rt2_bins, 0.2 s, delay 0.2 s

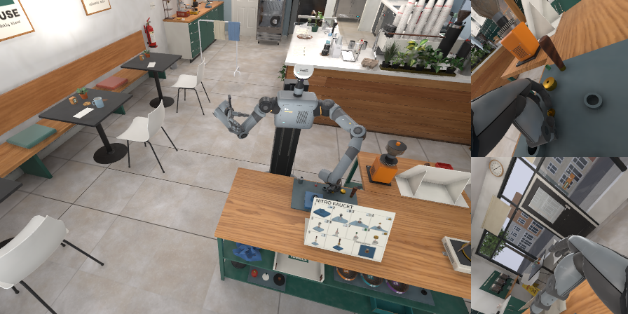R 418 -365 515, 42 91 1, 90 -42 -10, 96, tips 17 -13 122, 29 106 123, 6 107 125, -18 107 121. L 489 296 10, 1 1 -100, 46 -89 0, 9, tips 17 -29 107, 25 -64 109, 6 -44 75, -13 -40 67. Base. Camera 1649 -282 1315, -74 -8 -67, -11 99 0

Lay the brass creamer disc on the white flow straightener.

0 128 128 128 128 128 128 0 128 128 128 128 128 128 128 128 128 128 128 128 128 128 128 128 128 128 251 128 128 128 128 130 128 128 128 128 128 128 128 128 128 128
